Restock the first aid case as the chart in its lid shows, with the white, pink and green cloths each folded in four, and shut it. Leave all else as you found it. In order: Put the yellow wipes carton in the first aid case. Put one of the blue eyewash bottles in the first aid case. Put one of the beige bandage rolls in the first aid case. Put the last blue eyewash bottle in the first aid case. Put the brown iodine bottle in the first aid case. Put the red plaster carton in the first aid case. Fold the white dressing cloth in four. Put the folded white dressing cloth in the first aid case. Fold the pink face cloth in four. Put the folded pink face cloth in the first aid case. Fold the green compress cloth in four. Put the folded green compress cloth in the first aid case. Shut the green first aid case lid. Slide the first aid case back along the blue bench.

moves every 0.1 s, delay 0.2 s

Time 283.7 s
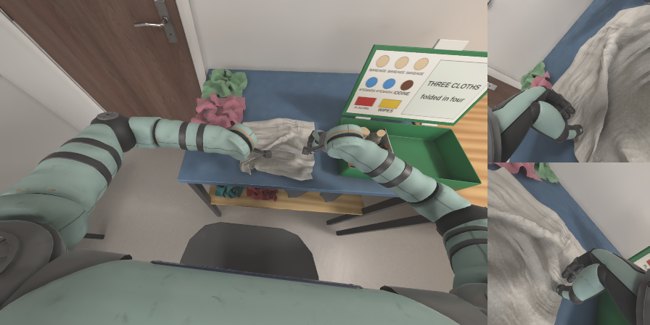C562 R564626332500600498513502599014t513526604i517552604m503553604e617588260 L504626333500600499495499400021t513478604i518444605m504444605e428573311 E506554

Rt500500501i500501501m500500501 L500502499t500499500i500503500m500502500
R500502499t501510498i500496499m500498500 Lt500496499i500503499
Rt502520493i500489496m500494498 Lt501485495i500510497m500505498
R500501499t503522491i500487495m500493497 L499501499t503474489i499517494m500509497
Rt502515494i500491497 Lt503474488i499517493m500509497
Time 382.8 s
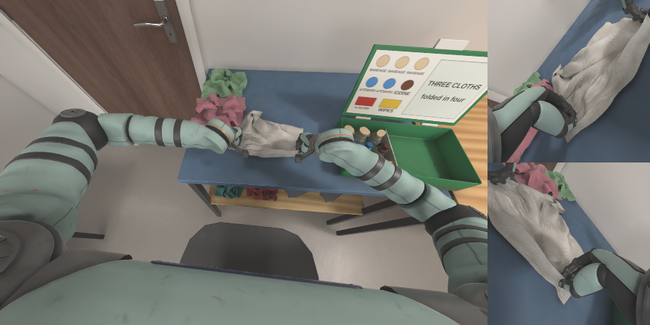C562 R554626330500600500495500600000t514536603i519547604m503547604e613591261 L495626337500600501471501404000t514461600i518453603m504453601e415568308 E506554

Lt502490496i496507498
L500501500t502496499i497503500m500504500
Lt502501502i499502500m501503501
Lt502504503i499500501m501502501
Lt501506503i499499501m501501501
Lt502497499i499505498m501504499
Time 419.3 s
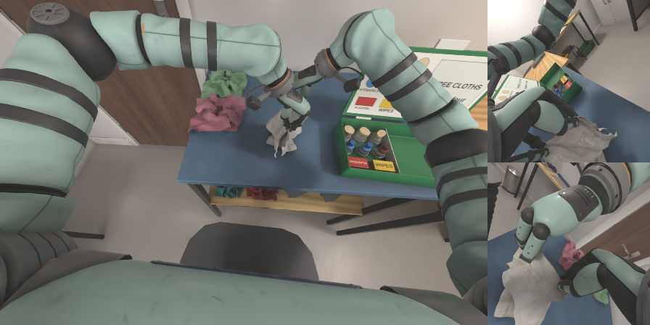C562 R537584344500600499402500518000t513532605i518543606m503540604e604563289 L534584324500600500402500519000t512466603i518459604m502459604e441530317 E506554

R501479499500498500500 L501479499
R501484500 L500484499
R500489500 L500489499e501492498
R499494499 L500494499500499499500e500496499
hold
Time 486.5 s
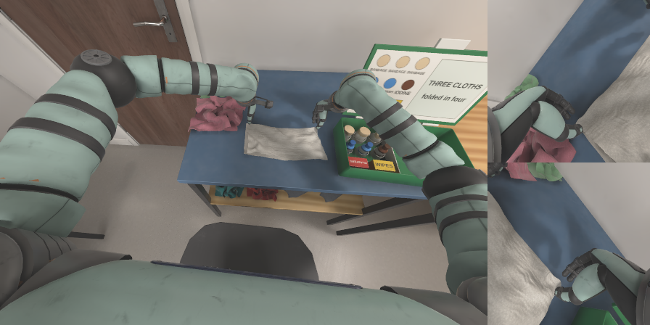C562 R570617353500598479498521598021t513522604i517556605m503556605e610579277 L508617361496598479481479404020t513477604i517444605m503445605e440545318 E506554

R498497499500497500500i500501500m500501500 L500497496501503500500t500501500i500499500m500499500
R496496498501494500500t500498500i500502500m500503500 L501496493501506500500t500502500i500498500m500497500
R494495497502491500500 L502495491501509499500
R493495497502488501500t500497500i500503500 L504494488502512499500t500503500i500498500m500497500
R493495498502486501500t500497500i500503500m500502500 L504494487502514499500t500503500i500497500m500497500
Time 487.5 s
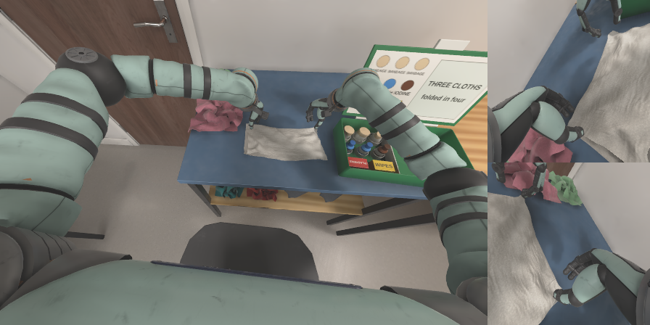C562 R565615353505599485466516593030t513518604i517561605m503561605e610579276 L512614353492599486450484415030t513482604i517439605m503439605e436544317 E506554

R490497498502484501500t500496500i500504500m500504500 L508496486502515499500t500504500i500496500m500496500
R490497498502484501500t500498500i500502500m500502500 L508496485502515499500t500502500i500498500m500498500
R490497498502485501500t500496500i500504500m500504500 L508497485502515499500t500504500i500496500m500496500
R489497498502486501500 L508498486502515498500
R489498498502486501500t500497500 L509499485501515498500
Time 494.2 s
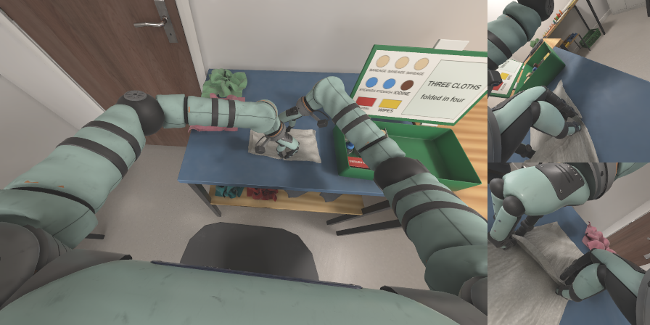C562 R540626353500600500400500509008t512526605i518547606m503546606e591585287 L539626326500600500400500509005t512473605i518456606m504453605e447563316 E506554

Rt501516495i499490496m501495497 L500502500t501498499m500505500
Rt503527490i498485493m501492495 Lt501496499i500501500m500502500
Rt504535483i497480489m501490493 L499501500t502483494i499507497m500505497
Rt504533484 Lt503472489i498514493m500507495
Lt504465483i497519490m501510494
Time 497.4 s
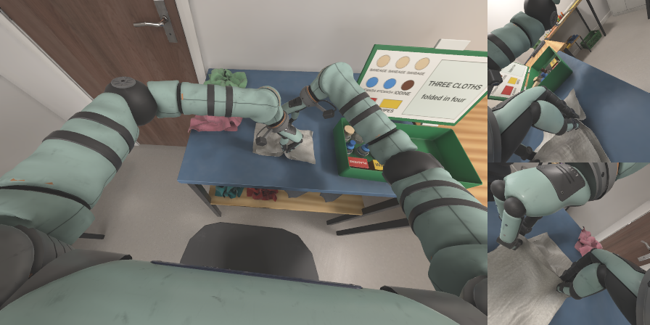C562 R539615352500600500400500509000t513529605i518541605m505543606e593581287 L538615325500600500400500509000t511468605i518460605m502459604e445556317 E506554

R500476498 L498476499501501500500
R500474498500501500500 L499475499
R501473498 L500474499500501500500
R501473498500501500500 L500474498
R501473498 L500473498500501500500
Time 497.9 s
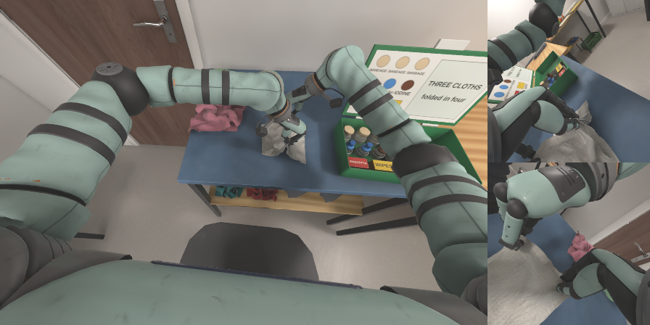C562 R540604351500600500401500510000t513529605i518541605m505543606e596575289 L538604325500600501400500510000t511468605i518460605m502459604e444550317 E506554

R502472498500501500500 L501472498500502500500
R503472498500502500500 L502472498
R504473497 L502473498500501500500
R505476497499501500500 L502476498500501500500
R506478497 L504478498500502500500
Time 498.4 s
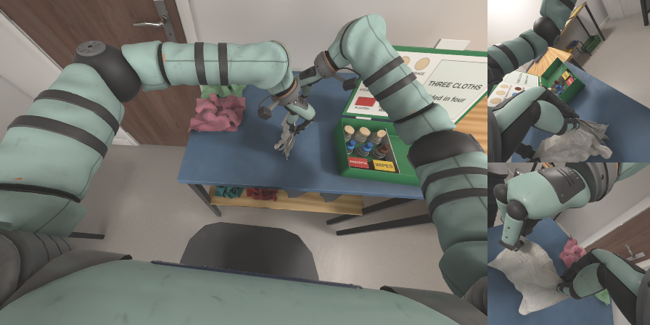C562 R541589351500600500401500513000t513529605i518541605m505543606e599567291 L539590325500600500401500512000t511468605i518460605m502459604e444542318 E506554

R508481497500501500500 L506481497
R510482497 L508483497
R513483496500501500500 L512483496500501499500e513490499
R516484495 L515483496
R519485495500501500500 L518485495
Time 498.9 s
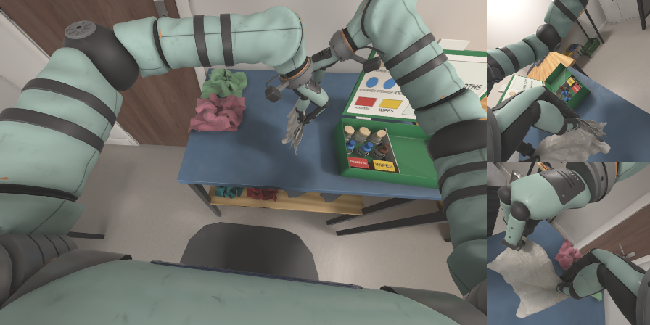C562 R545578350500600500401500515000t513529605i518541605m505543606e603560291 L542579324500600500401500514000t511468605i518460605m502459604e448535318 E506554

R522485495 L521486495500501500500
R524487494500501500500 L524487495
R525489494 L525489495
R523491495 L522491495
R519493496500501499500 L518493495501501499500
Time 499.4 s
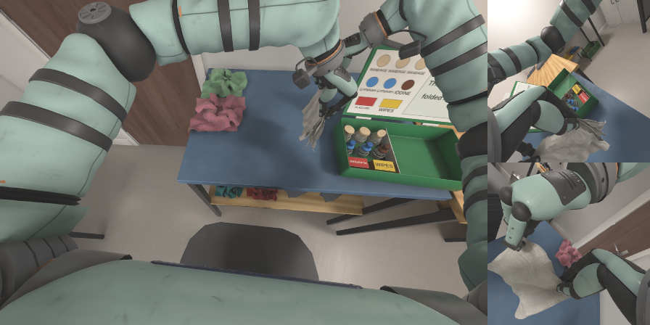C563 R557571347500600500401500516000t513529605i518541605m505543606e610555287 L553571322500600500401500516000t511468605i518460605m502459604e459531316 E506554

R513495497 L513495496
R509496497 L509497497
L504498498500500500500
hold
R499499499
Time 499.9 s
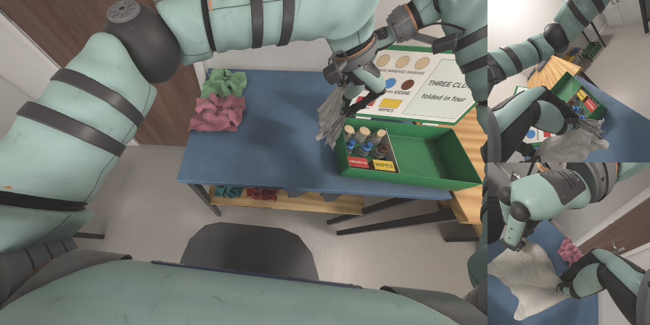C562 R567568346500600500402500518000t513529605i518541605m505543606e614553283 L563568320500600500401500517000t511468605i518460605m502459604e469530313 E506554

hold
hold
hold
hold
hold
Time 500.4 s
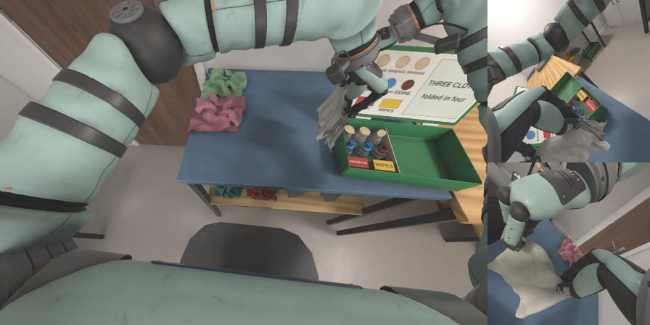C563 R567568346500600500402500518000t513529605i518541605m505543606e614553283 L563568320500600500402500517000t511468605i518460605m502459604e469530313 E506554

B500498500
B500492500
B500483500
B500474499
B499466499
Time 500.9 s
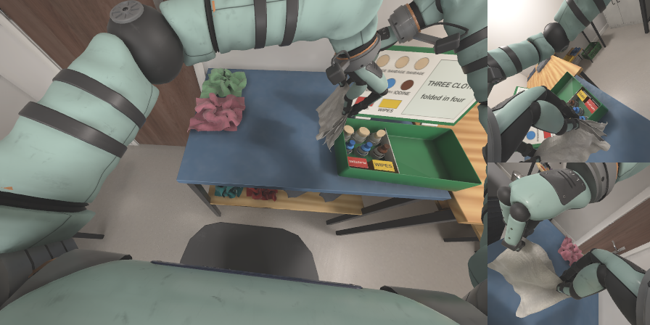C563 R567568346501600500402501518000t513529605i518541605m505543606e616553282 L564568320501600500401501517000t511468605i518460605m502459604e470530313 E506554

B499458499
B499451499
B500446499
B500441499
B499436499
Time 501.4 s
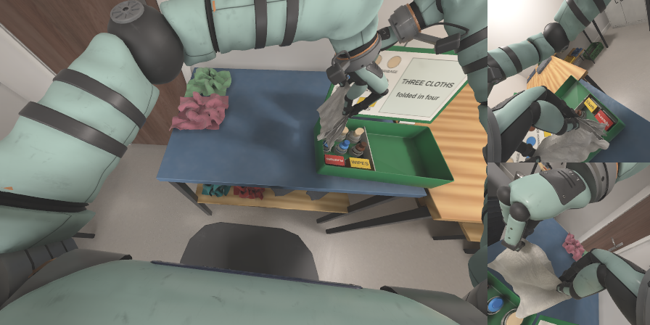C563 R567568346501600500402501518000t513529605i518541605m505543606e615553282 L564568320500600500402500517000t511468605i518460605m502459604e470530313 E506554

B499434499
B499432499
B499431498
L498498499 B499431498
B499433499
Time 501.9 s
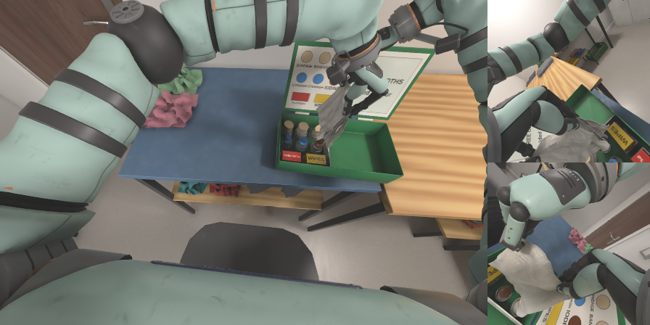C563 R567568346500600500402500518000t513529605i518541605m505543606e614553282 L563568320500600500402500517000t511468605i518460605m502459604e469530313 E506554

B499437499
B499441499
B499445499
B499451499
B499458499
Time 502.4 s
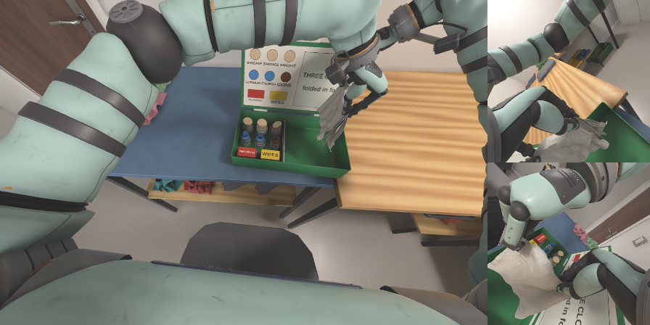C562 R567568346500600500402500518000t513529605i518541605m505543606e613553283 L563568320500600500402500517000t511468605i518460605m502459604e468530313 E506554

B500466499
B500474499
B500482500
B500491500
hold
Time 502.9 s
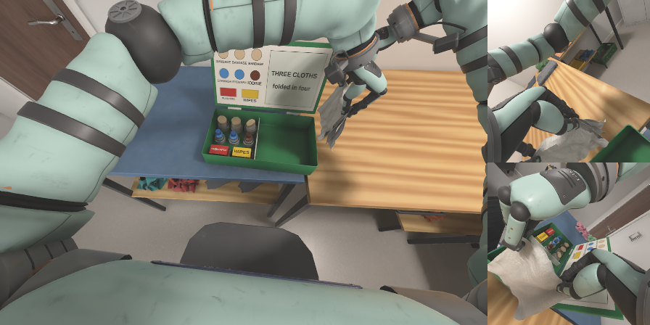C562 R566568346500600500402500518000t513529605i518541605m505543606e613553283 L562568320500600500401500517000t511468605i518460605m502459604e467530313 E506554

hold
hold
hold
hold
hold
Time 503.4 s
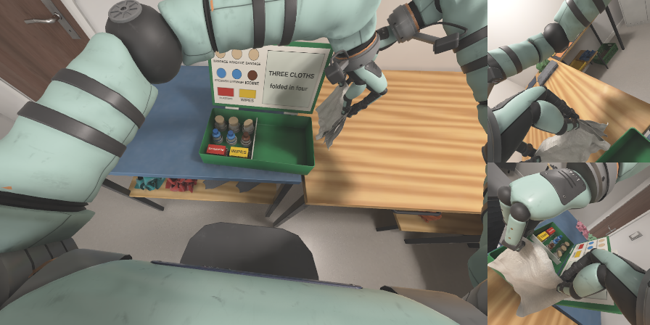C563 R567568346501600500402501518000t513529605i518541605m505543606e615553283 L563568320500600500402500517000t511468605i518460605m502459604e469530313 E506554

hold
hold
hold
hold
hold
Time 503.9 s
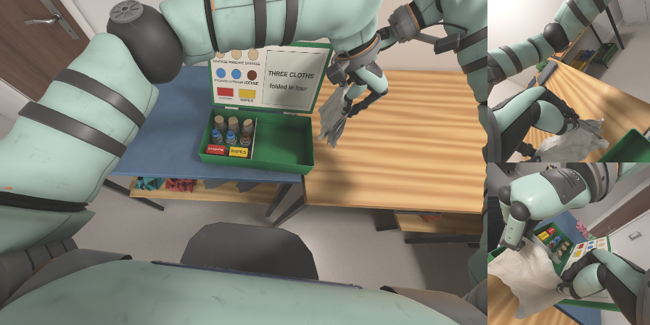C563 R567568346500600500402500518000t513529605i518541605m505543606e614553283 L563568320500600500402500517000t511468605i518460605m502459604e469530313 E506554

hold
hold
hold
hold
hold
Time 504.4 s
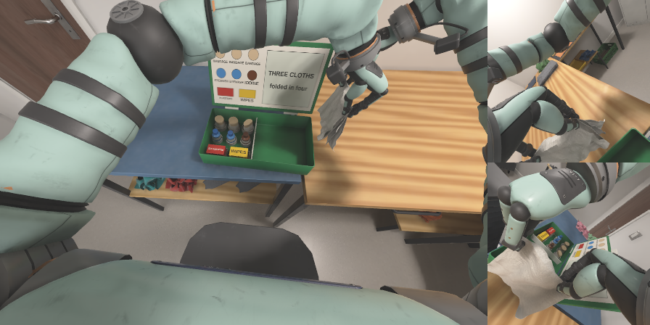C563 R567568346500600500402500518000t513529605i518541605m505543606e614553283 L563568320500600500402500517000t511468605i518460605m502459604e469530313 E506554

hold
hold
hold
hold
hold
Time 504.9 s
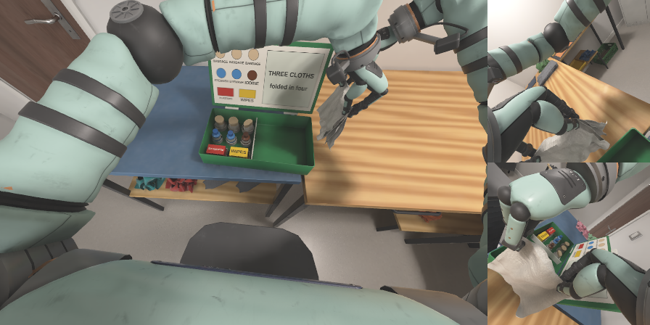C563 R567568346500600500402500518000t513529605i518541605m505543606e614553283 L563568320500600500401500517000t511468605i518460605m502459604e469530313 E506554

hold
hold
hold
hold
hold
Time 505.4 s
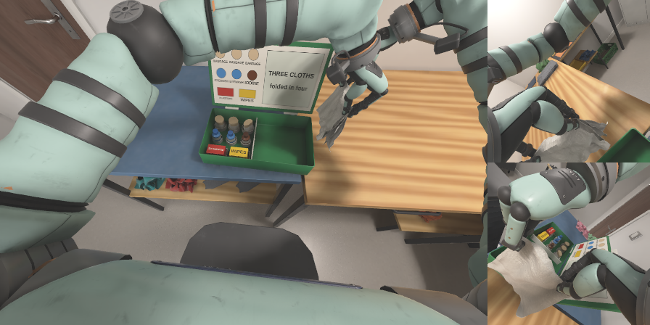C563 R567568346500600500402500518000t513529605i518541605m505543606e614553283 L563568320500600500401500517000t511468605i518460605m502459604e469530313 E506554

hold
R501502497 L501502497
R504507495 L503507495
R505512494500499500500 L505512494500499500500
R505515494 L505516494
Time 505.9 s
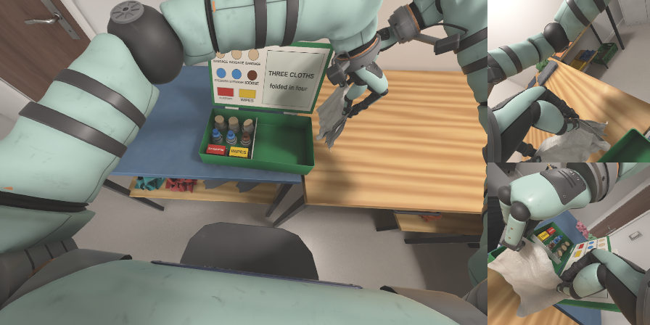C563 R567569345500600500402500518000t513529605i518541605m505543606e615553282 L564569320500600500401500517000t511468605i518460605m502459604e470530313 E506554

R503517495500499500500 L503518495
R501519496 L500520496500499500500
R498521498500499500500 L497520497
R495522499 L495521499
R492519500 L492519500
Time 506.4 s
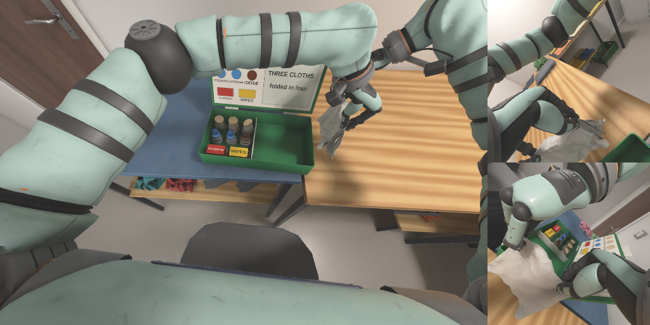C562 R570578343500600500401500516000t513529605i518541605m505543606e617559279 L566579318500600500401500516000t511468605i518460605m502459604e471535313 E506554

R489516500 L489516500
R484512501 L484512501
R480509501 L480509502
R477506502 L477507502
R476506502 L476507502e480503505
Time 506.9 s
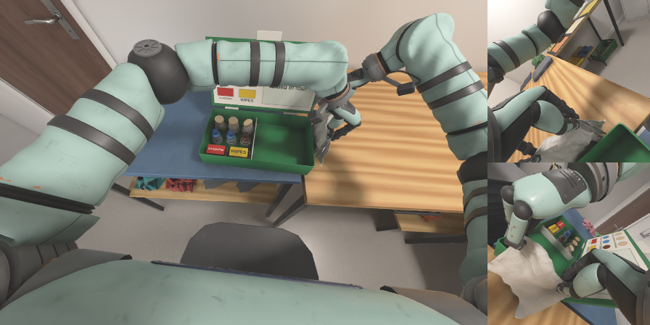C562 R565589344500600500401500515000t513529605i518541605m505543606e614566279 L561589318500600500401500515000t511468605i518460605m502459604e466541315 E506554

R477508502 L477508502e480503504
R479510502501500500500 L479510502
R480510502 L480511501
R481511501 L481512501
R482513501 L481512502
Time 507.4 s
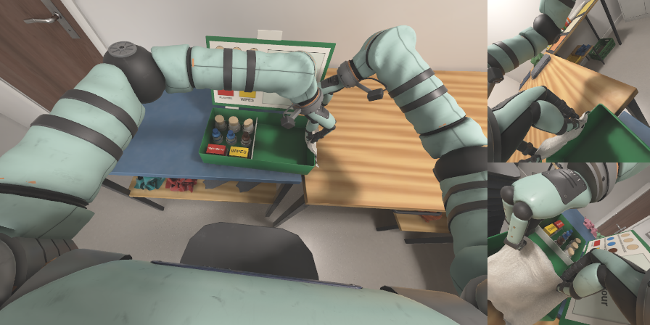C563 R554594345500600500401500515000t513529605i518541605m505543606e609570282 L550594320500600500401500515000t511468605i518460605m502459604e455543317 E506554

R482513501 L482513502
R482513501 L482514501
R483514501 L483515501500500501500
R484515501500500501500 L484515501
R485515501 L484515501500500501500
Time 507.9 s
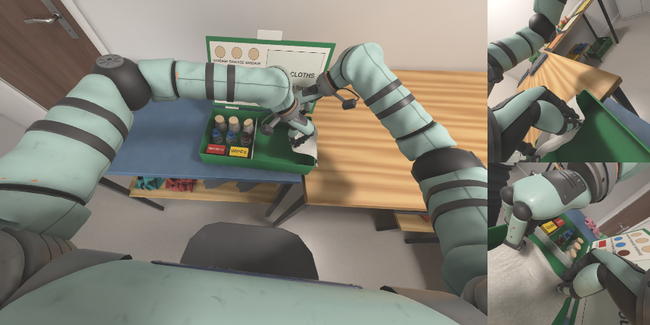C563 R544602347500600500401500515000t513529605i518541605m505543606e603575285 L540602321500600500401500515000t511468605i518460605m502459604e446548318 E506554

R485515501501500501500 L484515501
R484516501 L485515501
R485516501 L485516501500500501500
R485516501500500501500e484512500 L485516501
R485515501 L485516501501500502500
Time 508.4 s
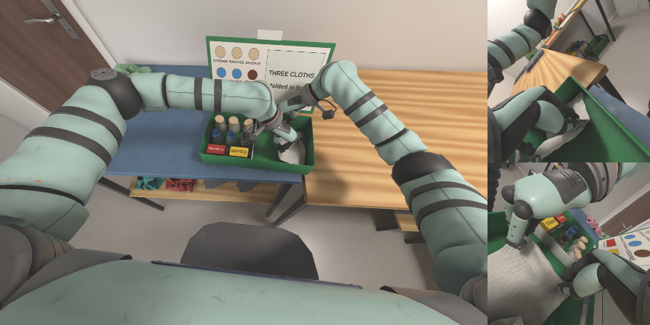C563 R535612348499600500401499515000t513529605i518541605m505543606e596580286 L532611322499600500401499516000t511468605i518460605m502459604e439553317 E506554

R485514501501500501500 L485515501
R486512500501500502500 L487512501500500501500
R489510500 L489509500500500501500
R492506500 L491506500
R495503500501500501500 L494504500500500501500
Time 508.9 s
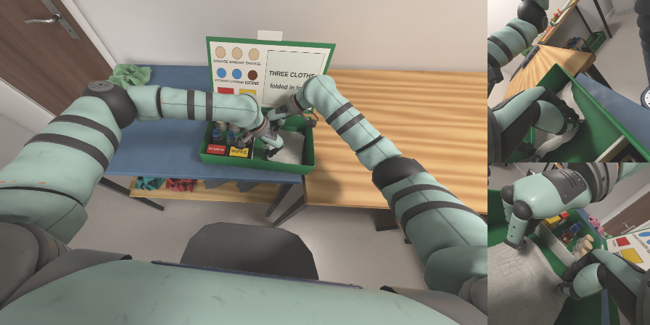C563 R528621349496600501401496515000t513529605i518541605m505543606e589586286 L524621324496600501401496516000t511468605i518460605m502459604e434558315 E506554

R497501499
hold
hold
L499499499
Rt504531485i497481490 Lt505469484
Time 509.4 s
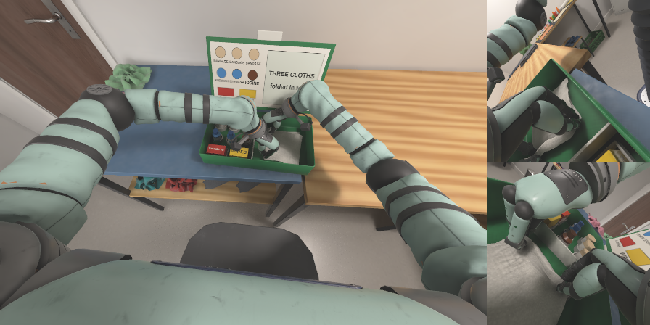C563 R525623350495600501401495515000t513529605i518541605m505543606e587587286 L521623324495600500401495515000t511468605i518460605m502459604e432559315 E506554

R499498499t503523490i498488494m499494496 Lt504477490i498512494m502504497
R498498499t501507497i499503499m499505498 L499499499t502495497i500495500m501494500
Rt500495500i500513501m499512500 Lt502507500i499491500m501487501
Rt500492500i500516501m499512500 Lt502510500i500484501m501486501
Rt500490500i499513499m499510500 Lt502512501i499485500m501488501
Rt500495500i499505499m499504499 Lt500506500i500492500m501495500
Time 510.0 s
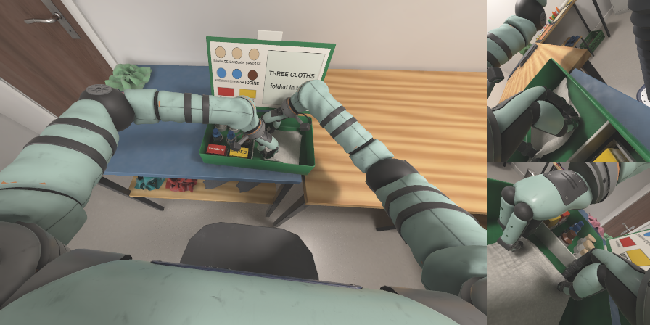C563 R525623350495600501401495515007t513530604i518548605m504550605e587587286 L521623324495600500401495515004t512469604i518454605m503451605e432559315 E506554

Rm500501500 Li500499500m500499500
Rm500499500 L499498499m500501500
Li500501500
R499498499 L499497499
R499497499 L499497499
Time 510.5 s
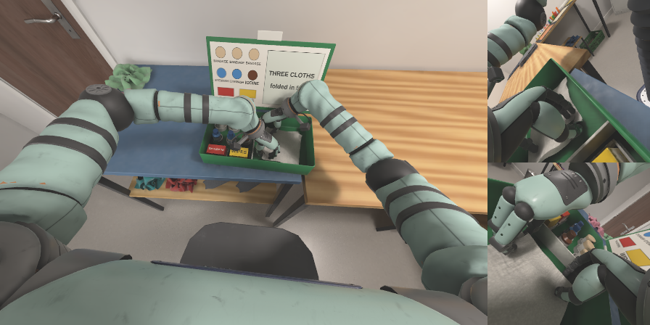C563 R525623350495600501401495515021t513523604i517556605m504556605e587587286 L521623324495600500401495515021t513477604i518444606m503444605e432559315 E506554

R499496499 L499496499
R499494499 L499495499
R499493499 L499493499
R500491499 L500490499
R501488499 L501488499
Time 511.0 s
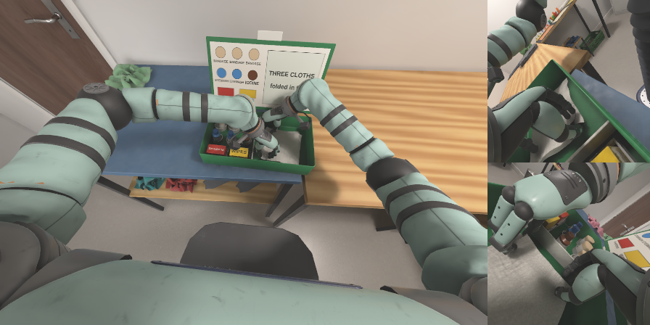C563 R524622350495600501401495515021t513523604i517556605m504556605e587587286 L521622324495600500401495516021t513477604i518444605m503444605e431559315 E506554

R503483499 L502484499
R504481498 L503481498
R502487498 L503487498
hold
hold
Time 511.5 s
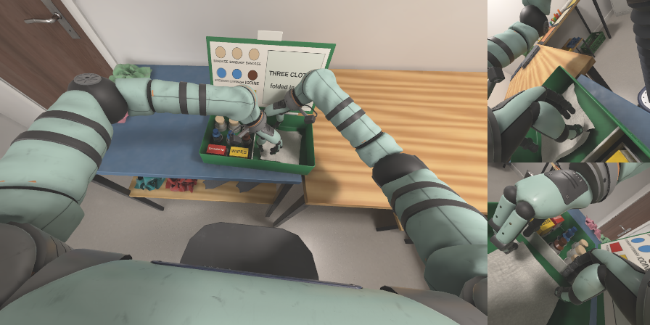C563 R526615350495600501401495515021t513523604i517556605m504556605e589584287 L522614324495600501401495516021t513477604i518444605m503444605e431554316 E506554

hold
R500489498499501500500 L499490499500499500500
R501480497499502499500 L500480498501498500500e499485502
R502473496500502499500 L500473497501497499500e497480501
R502469495500503499500m500501500 L499470498500496499500i500499500m500499500
R502471495499507499500 L497470498500492499500
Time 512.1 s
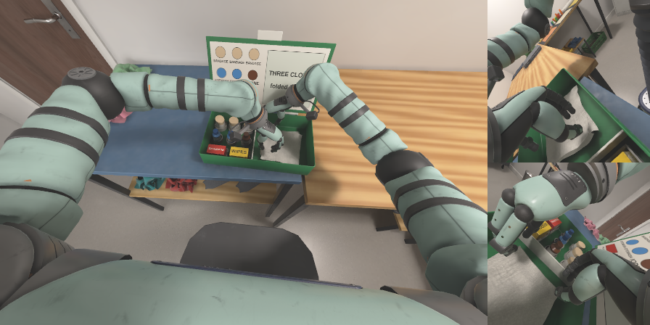C563 R526610349496600500402496517021t513523604i517556605m504556605e591581288 L522610324495600501401495514021t513477604i518444605m503444605e431550316 E506554

R503476495499511499500t500499500i501501500m500502500 L493473498500487499500t500501500
R504479495500513499500 L487475499500484498500i500499500m500499500
R504482494500514499500t500498500i500502500m500502500 L481478500500482498500t500502500i500498500m500498500
R503485493499514499500 L476482500500482499500
R503488494499514498500t500498500 L474485500500482499500
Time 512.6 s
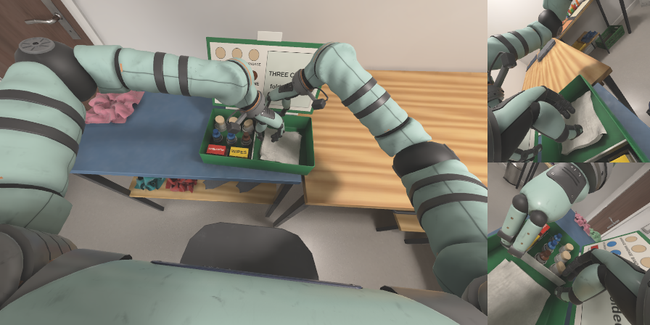C562 R528597347498600501405498532023t513522604i518557605m504557605e597574289 L519596324498600501400498495022t513478604i518443605m503443605e425539315 E506554

R501492494499513499500 L474489501500483499500t500501500
R499495494500512500500e502501499 L475492502500483500500
R498496495500512500500 L476495502500482500500
R496497495500511500500 L475496503500482500500
R494497494500511500500 L473496504499482500500
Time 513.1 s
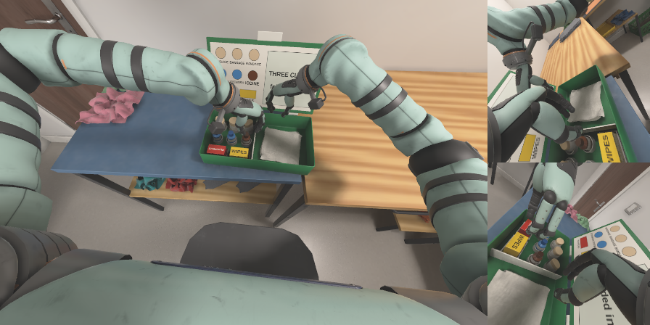C562 R529592344500600500417500555026t513520604i517558605m504559605e601571288 L505589325500600500408500461026t512480604i518442605m503441605e412531309 E506554

R492497494500511500500 L472496505499482500500
R490497495500511500500 L471496506500483501500
R490497496500511500500 L471497506500483501500
R490498496500511500500 L471497506500482500500
R489498496500510500500 L470498507500482500500
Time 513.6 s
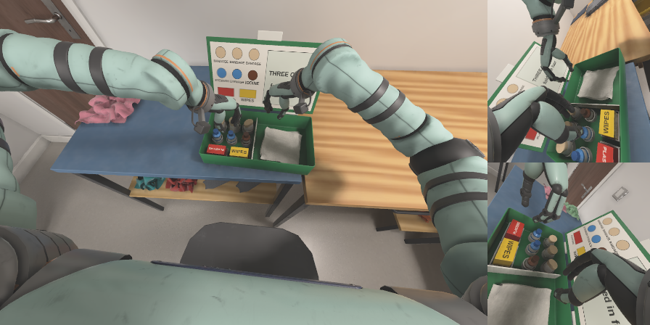C562 R525591342500600500431500572026t513520604i517558605m504559605e601570289 L490587328500600500426500433026t512480604i518442605m503441605e401528302 E506554

R487498497500509500500 L469499507500483501500
R486499497500509500500 L468499508500483501500t500501500i500499500m500499500
R484500498500508500500 L467500509500483501500
R481499499500507500500 L466502510500484501500t500502500i500499500m500499500
R479500499500506500500 L465503511501484500500i500499500m500499500
